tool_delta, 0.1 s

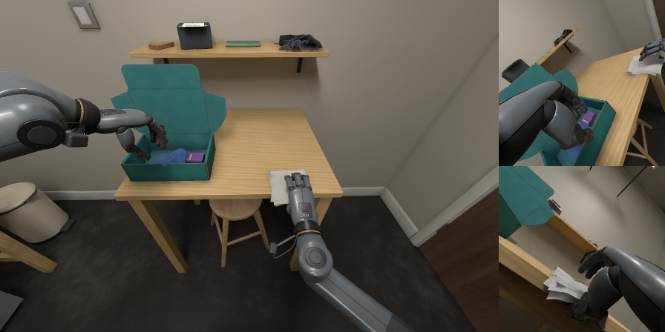R 128 454 387, 0 52 85, 0 -85 52, 61, tips 17 8 124, 27 85 125, 6 85 125, -16 85 121. L -242 283 379, 12 98 18, -55 21 -81, 29, tips 17 -24 123, 26 -70 125, 6 -69 125, -15 -69 121. Base. Head 0 42. Camera 1250, 0 67 74, 100 0 0

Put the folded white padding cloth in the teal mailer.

R499502495500500500489t500511499i499492499m500498499r500495500 L500500500500500500499t500501500i500500500m500500500r500500500 B500500500 E499500
